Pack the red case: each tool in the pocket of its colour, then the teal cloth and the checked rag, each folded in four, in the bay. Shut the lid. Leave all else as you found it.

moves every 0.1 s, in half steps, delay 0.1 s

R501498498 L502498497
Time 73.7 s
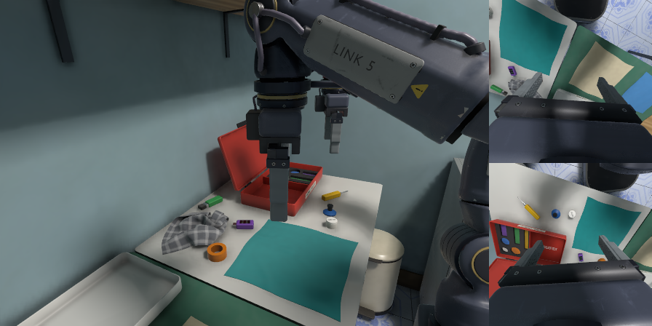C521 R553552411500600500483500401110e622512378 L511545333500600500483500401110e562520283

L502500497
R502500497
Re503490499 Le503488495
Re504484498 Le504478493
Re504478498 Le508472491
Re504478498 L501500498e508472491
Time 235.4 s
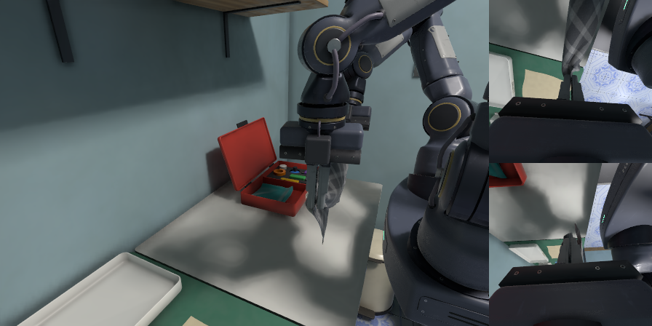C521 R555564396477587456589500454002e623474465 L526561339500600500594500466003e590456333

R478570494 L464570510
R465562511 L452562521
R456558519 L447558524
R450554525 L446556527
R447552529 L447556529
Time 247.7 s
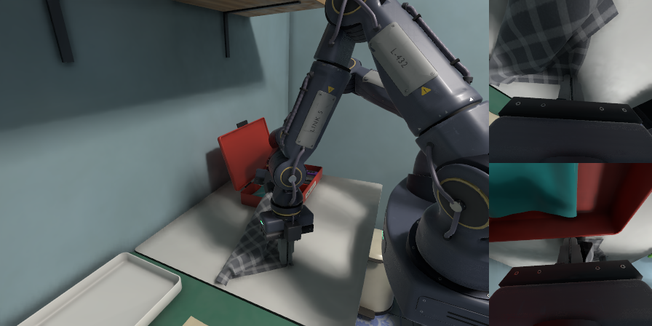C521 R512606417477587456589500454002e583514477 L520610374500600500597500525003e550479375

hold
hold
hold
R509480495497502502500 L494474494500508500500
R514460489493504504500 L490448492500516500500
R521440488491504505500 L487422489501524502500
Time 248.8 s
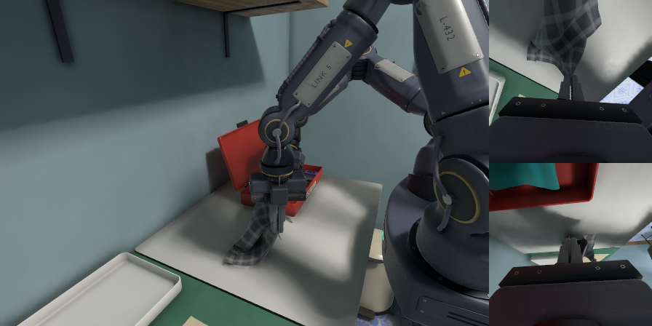C521 R518584414471582451587501451002e595501479 L512582371500600501600500494003e564465361

R504422495 L447416497498530501500
R501420497 L445416498498528501500e499488475
R494420501e518478494 L443418501500530500500e491494480
R484424505 L439424506500530500500
R474430506 L430436511500526500500
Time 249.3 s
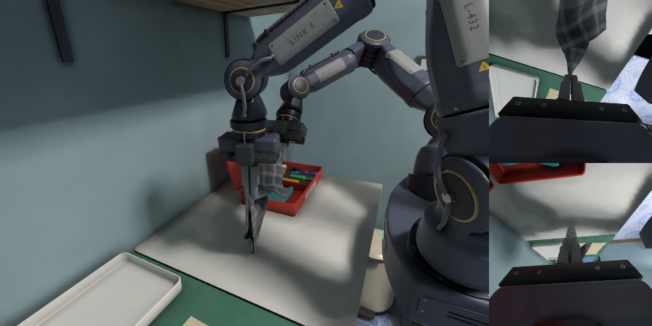C521 R517565414472582451587501451002e601494477 L497561371500600500595500468003e562462353

R466434509 L424442517500522500500
R460442512 L421450523500522500500
R459450513 L423456527500522500500
R460458512 L431464525501518502500
R468468509 L447474517501514502500
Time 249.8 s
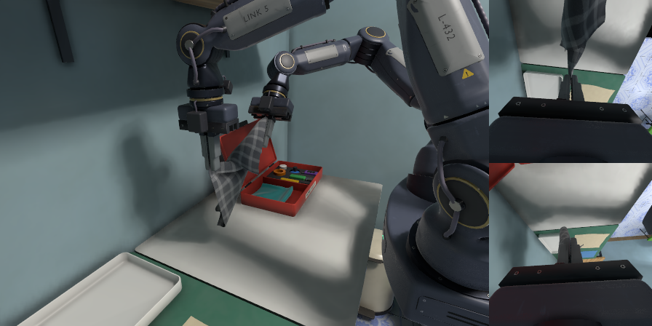C521 R506550418472582450587500451002e596492474 L476548377500600500587500450003e550467356

R481480504 L473484509
L492494502
R502498499
hold
hold
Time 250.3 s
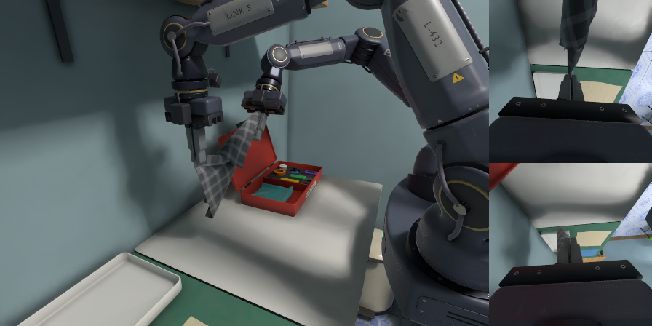C521 R504548418472582450587500451002e595492473 L474547377500600500586500448003e548469357

hold
hold
hold
hold
hold
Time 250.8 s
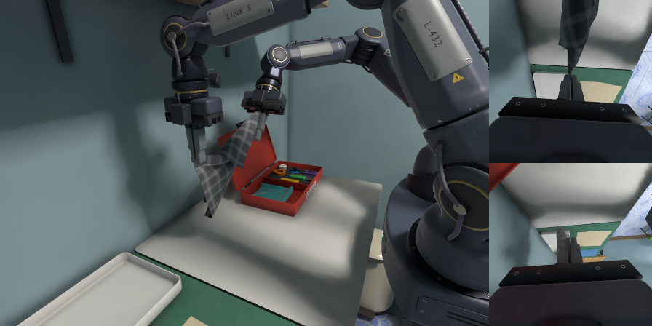C521 R504548418472582450587500451002e595492473 L474547377500600500586500448003e548469357

hold
hold
hold
hold
hold
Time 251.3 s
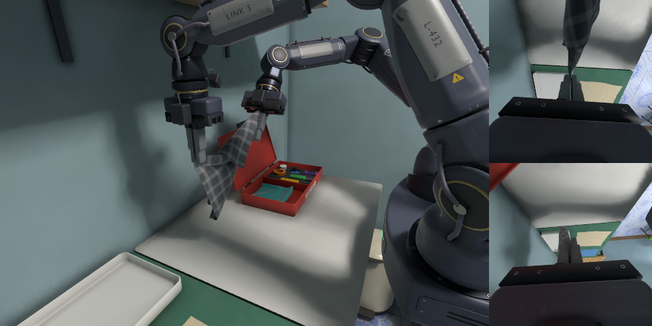C521 R504548418472582450587500451002e595492473 L474547377500600500586500448003e548469357

hold
hold
hold
hold
hold
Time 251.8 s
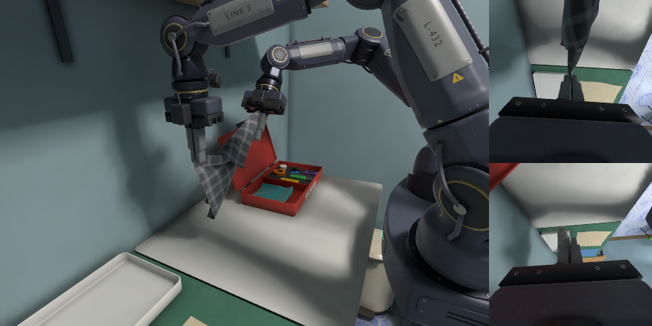C521 R504548418472582450587500451002e595492473 L474547377500600500586500448003e548469357

hold
R505502497499500498500 L505498497
R517516490496500498500 L524494490
R533532478491498496500 L550488482500496500500
R553552464486496492500 L577480473500494500500
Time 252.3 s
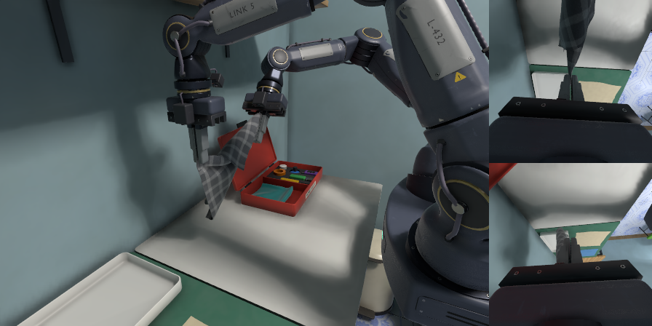C521 R507552416473581448587498451002e596493474 L478546376500600500586500449003e552466354

R564562455482496490500 L594476466500492500500
R563568442478496487500 L601472463500492500500e580460439
R554566431477494485500 L602466465
R540558418476494484500 L597456468499496498500
R525546409475494485500e451566508 L591448469499498498500
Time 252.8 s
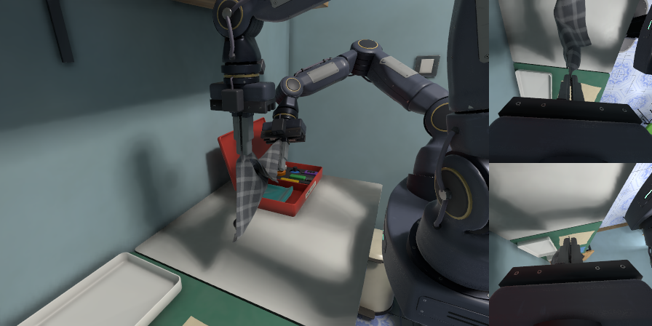C521 R521568401485573433588479457002e594503479 L503539368499600501589501454003e571456337

R504524400472494484500 L577432478
R484500405472494484500 L560420488
R473484423477494485500 L539422495
R474478448485496490500 L521438499
R485484474491498496500 L510462501
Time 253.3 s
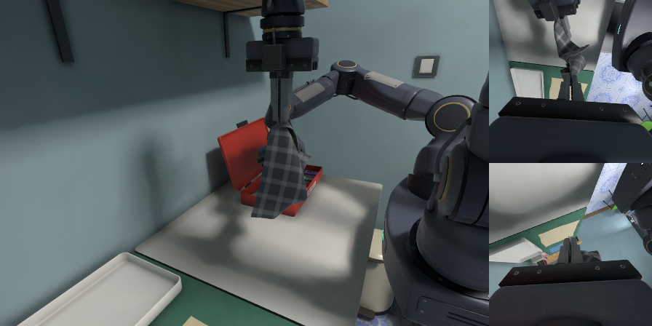C521 R518569380497559419586460468002e579516475 L516521366500600501589501454003e579455319

R495494491
R502498499
hold
hold
hold
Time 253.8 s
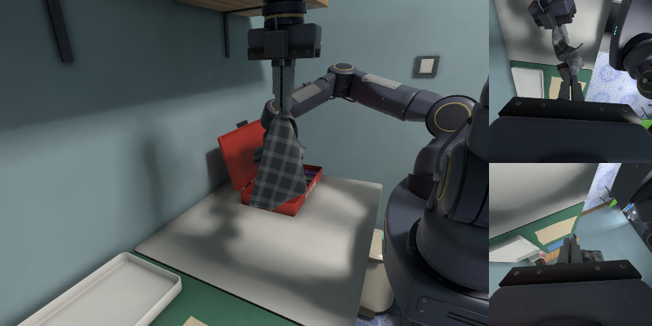C521 R517568379498557418586459469002e578517475 L516520366500600500589500454003e579455319

hold
hold
hold
hold
hold
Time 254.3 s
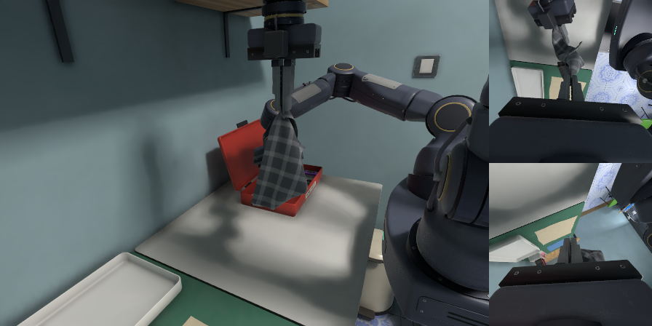C521 R517568379498557418586459469002e578517475 L516520366500600500589500454003e579455319

hold
hold
hold
hold
hold
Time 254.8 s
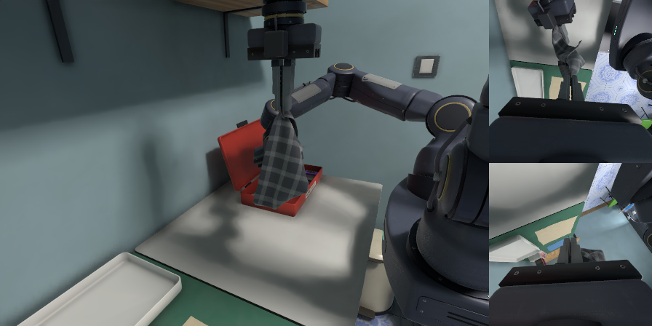C521 R517568379498557418586459469002e578517475 L516520366500600500589500454003e579455319

hold
hold
hold
hold
R502500499500500500540
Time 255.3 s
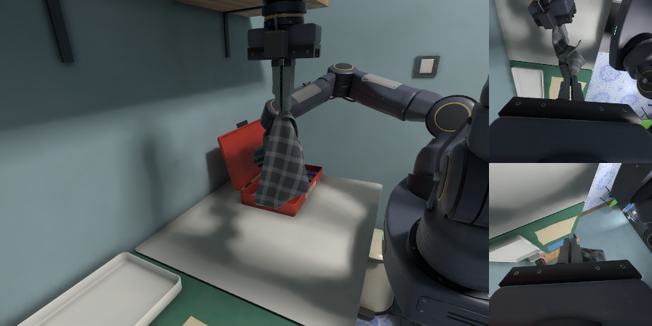C521 R517568379498557418586459469002e578517475 L516520366500600500589500454003e579455319

R502500499500500500540
R502498499500500500540
R502498499500500500540
R502498499500500500540
R502498499500500500532
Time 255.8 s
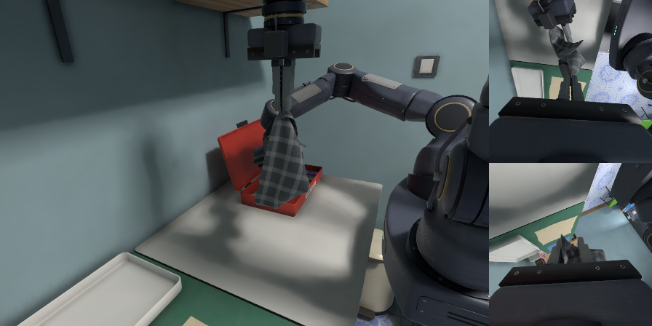C521 R517568379498557418586459469042e578517475 L516520366500600500589500454003e579455319

hold
hold
hold
hold
hold
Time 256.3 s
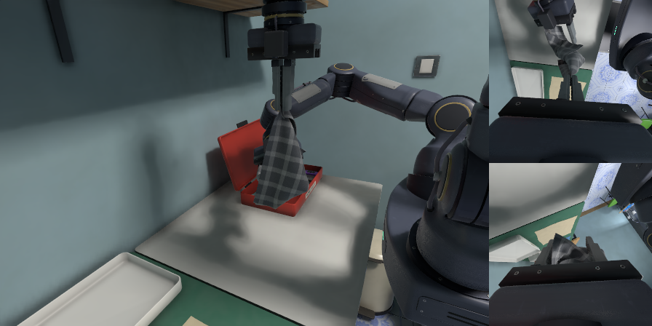C521 R517568379498557418586459469060e578517475 L516520366500600500589500454003e579455319

hold
R501498506500500500511
R504498526
R506496545500500500540
R516494555501500502540
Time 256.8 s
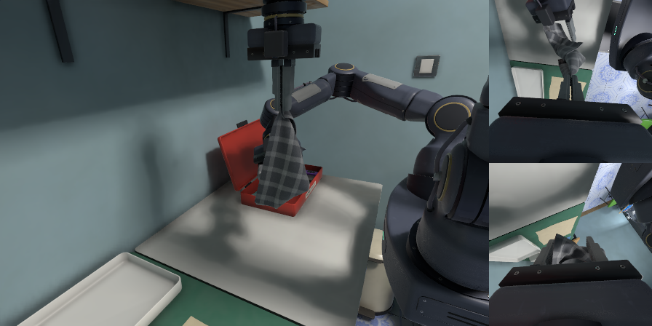C521 R517568384498557418586459469076e581517477 L516520366500600500589500454003e579455319

R526492552503502505529
R532496539506506515500
R539498526510512522500 L503498498
R551500519515516529500
R558498515514516531500
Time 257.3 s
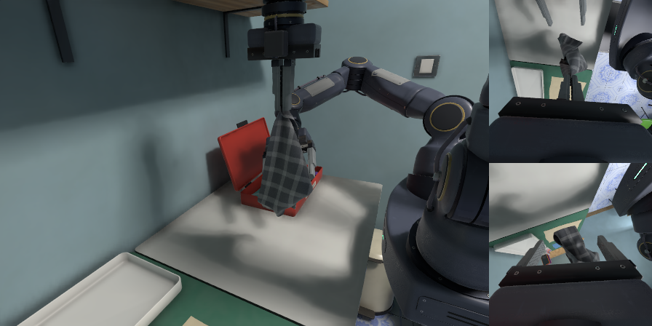C521 R526567394483561423588474460105e596510484 L516520366500600500589500454003e579455319

R564498513514516531500
R562496515513514530500
R551496512511512523500
R536498506507508517500
R520500502503504510500
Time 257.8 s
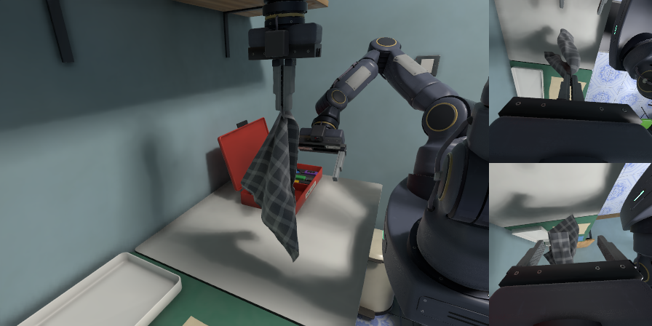C521 R539566397460562432586499448105e615498484 L516520366500600500589500454003e579455319

hold
R502498499500500500500
hold
hold
hold
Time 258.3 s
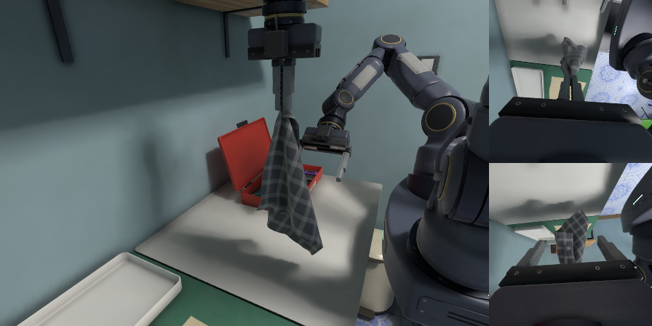C521 R540566397459562433585500448105e617497484 L516520366500600500589500454003e579455319

hold
hold
hold
R502500499
hold
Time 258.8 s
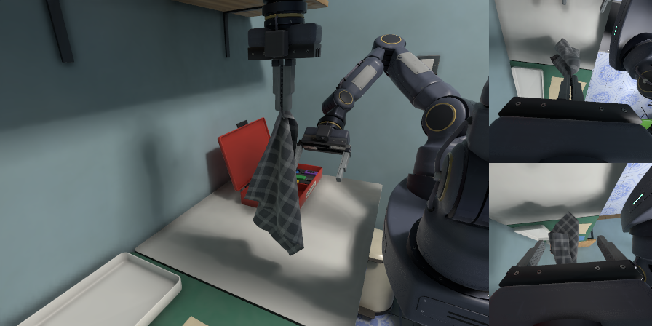C521 R540566397459562433585500448105e617498484 L516520366500600500589500454003e579455319

hold
hold
hold
hold
hold
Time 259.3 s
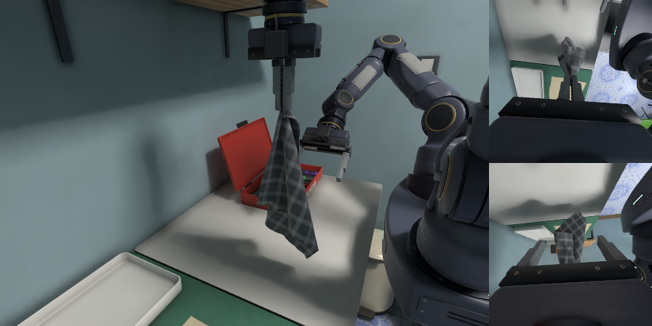C521 R540567397459562433585500448105e617498484 L516520366500600500589500454003e579455319

hold
hold
hold
hold
hold
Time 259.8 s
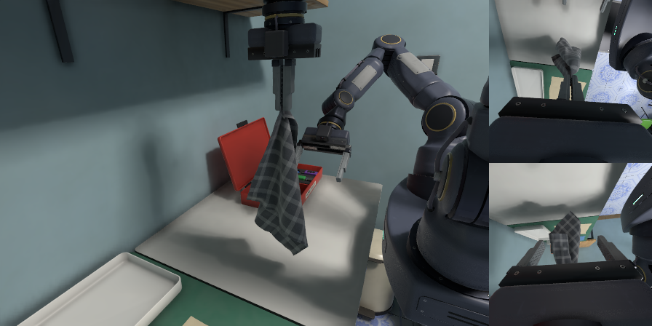C521 R540567397459562433585500448105e617498484 L516520366500600500589500454003e579455319

hold
hold
hold
hold
hold
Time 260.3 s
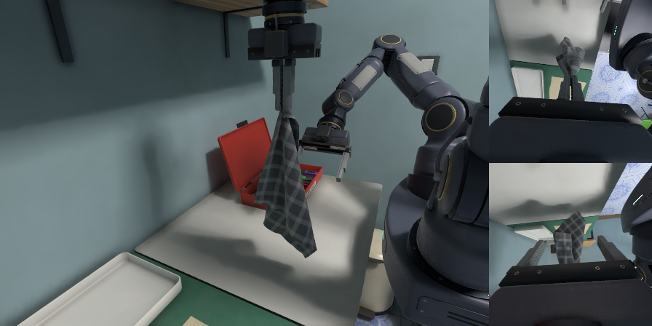C521 R540567397459562433585500448105e617498484 L516520366500600500589500454003e579455319

hold
hold
hold
hold
hold
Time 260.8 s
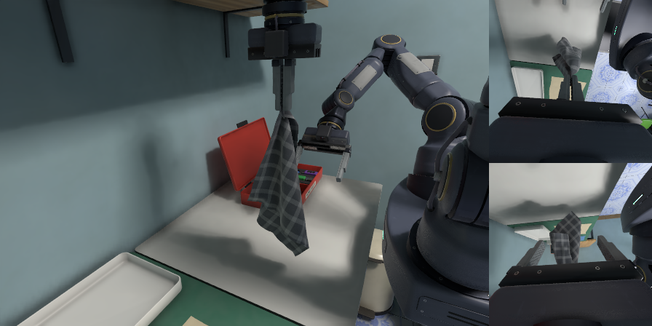C521 R540567397459562433585500448105e617498484 L516520366500600500589500454003e579455319

hold
hold
hold
hold
hold
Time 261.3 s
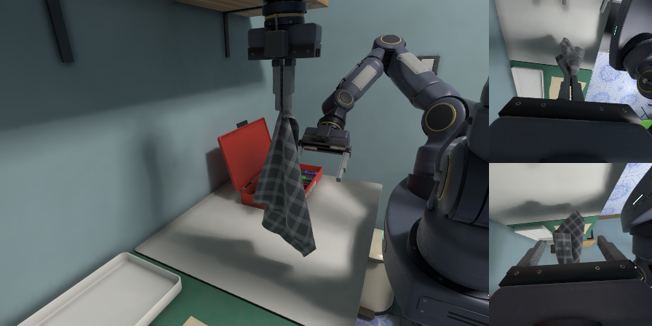C521 R540567397459562433585500448105e617498484 L516520366500600500589500454003e579455319

hold
hold
hold
hold
hold
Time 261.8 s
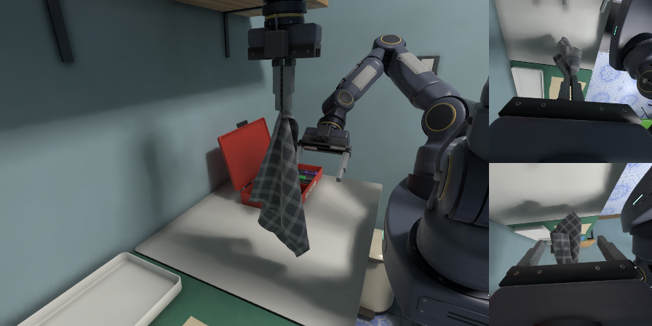C521 R540567397459562433585500448105e617498484 L516520366500600500589500454003e579455319

hold
hold
hold
hold
hold
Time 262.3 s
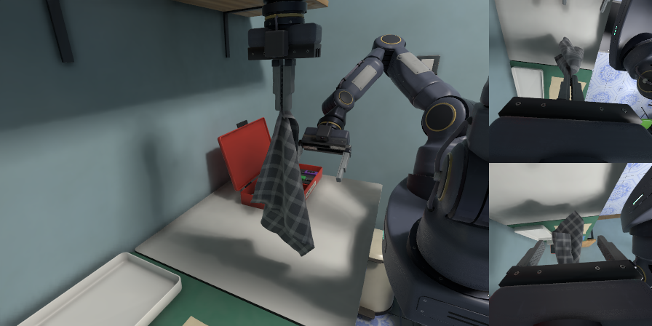C521 R540567397459562433585500448105e617498484 L516520366500600500589500454003e579455319

hold
hold
hold
hold
hold
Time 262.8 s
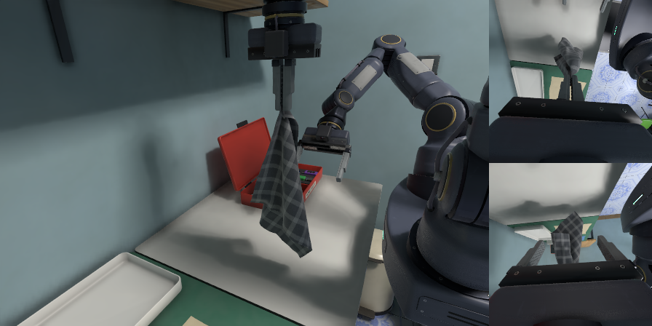C521 R540567397459562433585500448105e617498484 L516520366500600500589500454003e579455319

hold
hold
hold
hold
hold
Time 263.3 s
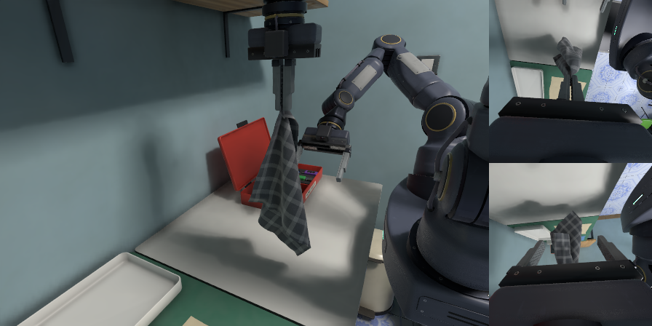C521 R540567397459562433585500448105e617498484 L516520366500600500589500454003e579455319

hold
hold
hold
hold
hold
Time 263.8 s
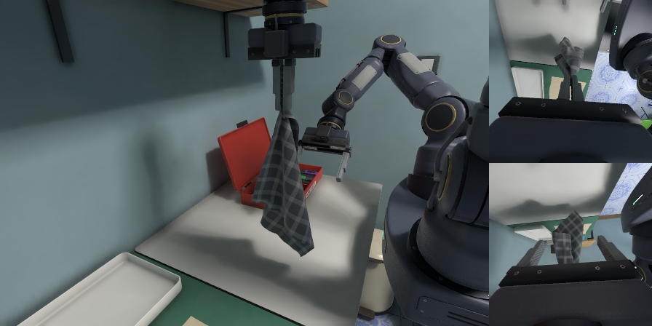C521 R540567397459562433585500448105e617498484 L516520366500600500589500454003e579455319

hold
hold
hold
hold
hold
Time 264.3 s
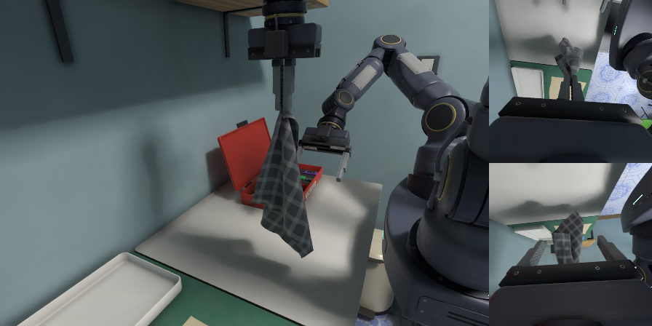C521 R540567397459562433585500448105e617498484 L516520366500600500589500454003e579455319

hold
hold
hold
hold
hold
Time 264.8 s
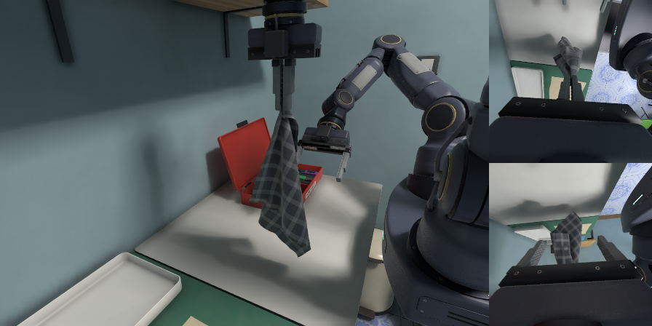C521 R540567397459562433585500448105e617498484 L516520366500600500589500454003e579455319

hold
hold
hold
hold
hold
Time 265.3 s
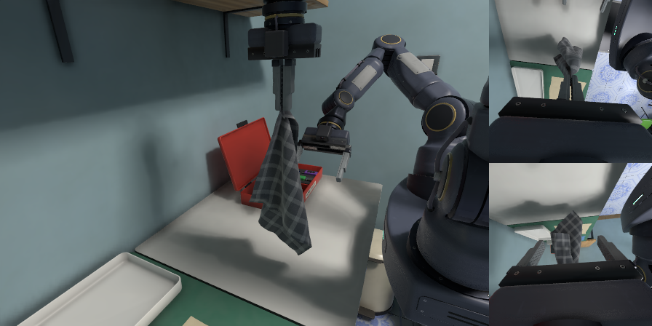C521 R540567397459562433585500448105e617498484 L516520366500600500589500454003e579455319

hold
hold
hold
hold
hold
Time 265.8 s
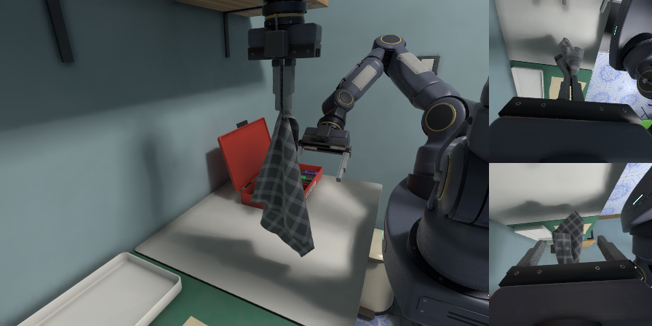C521 R540567397459562433585500448105e617498484 L516520366500600500589500454003e579455319

hold
hold
hold
hold
hold
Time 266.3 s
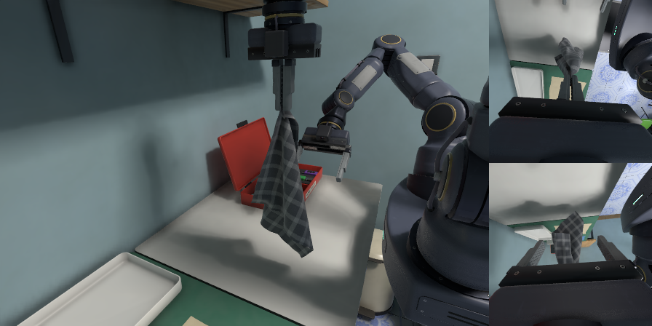C521 R540567397459562433585500448105e617498484 L516520366500600500589500454003e579455319

hold
hold
hold
hold
hold
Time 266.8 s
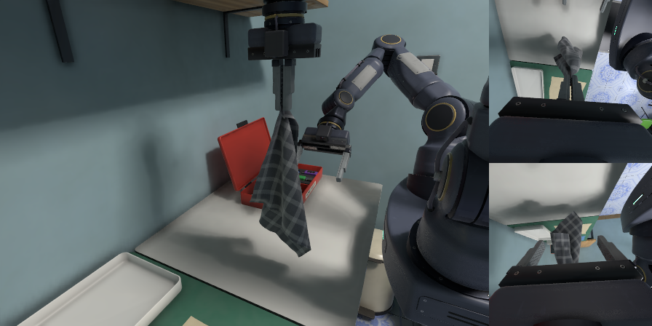C521 R540567397459562433585500448105e617498484 L516520366500600500589500454003e579455319

hold
hold
hold
hold
hold
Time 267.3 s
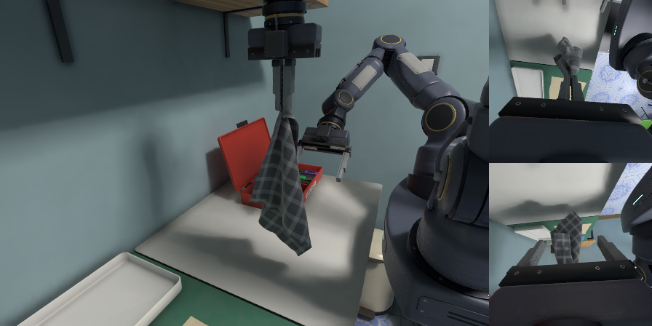C521 R540567397459562433585500448105e617498484 L516520366500600500589500454003e579455319

R497500495500502500460 L502498499500490500500
R492500491498504501460 L502498499500480500500
R488500488498506501460 L502500499500470500500
R490498487498506501460 L502500499500466500500e519500528
R490498487498506504462 L501498497500462500500
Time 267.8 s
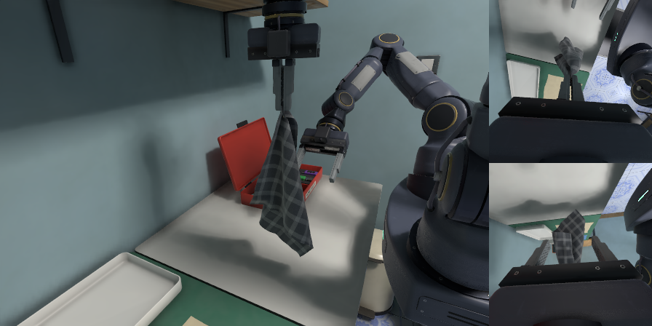C521 R538567396456561434583500445069e614496483 L516520366500600500596500471003e582455323

R488500488498506504500 L501498497500460500500
R485500483498508504500 L502498499500460500500
R482500481497510502500 L503500498500460500500
R481500479497510502500 L502500496500460500500
R482500481498510504500 L501500497500460500500
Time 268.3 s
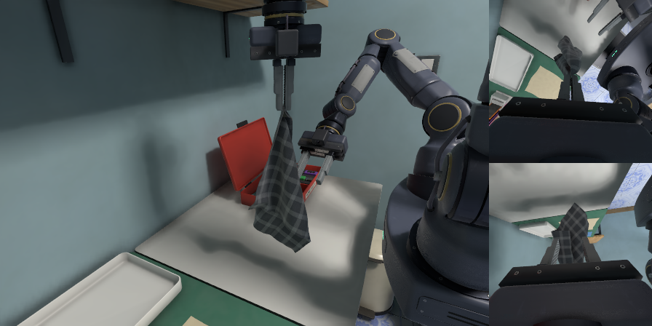C521 R533567392450558435579500439045e608493479 L516520366500600500600500506003e586455331

R482500481498510504500 L502498499500460500500
R482500481498508504500 L502498499500462500500
R482500481495508503500 L503498498500460500500
R482500481495510503500 L502500499500460500500
R482500481497510502500 L502500499500460500500
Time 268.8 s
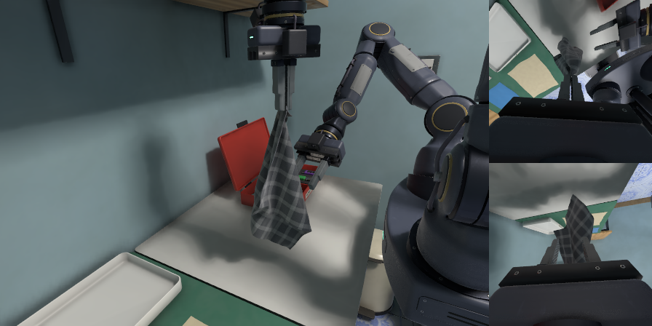C521 R528567387443554437574500433045e600489473 L516520366500600500591500541003e590456339

R483500480498510504500 L501498497500460500500
R486500485498508504500 L501498497500462500500
R490502487499506503500 L502498499500462500500e507506524
R489500490499506503500 L502500499500462500500
R491500489 L503500498500460500500
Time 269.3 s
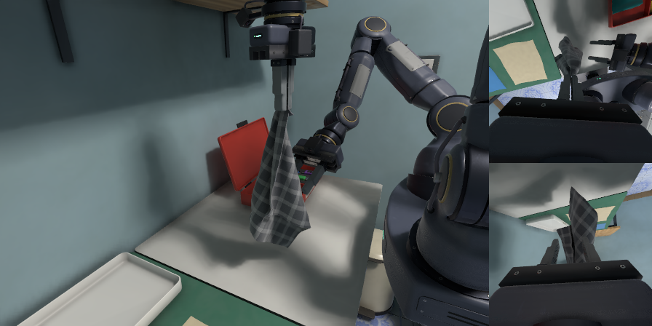C521 R524568383438551441569501428045e594486467 L516520366500600500572500569003e592458346

R492500491498504501500 L502500496500466500500
R492498491498504501500 L502498499500476500500
L502498499500488500500
hold
hold
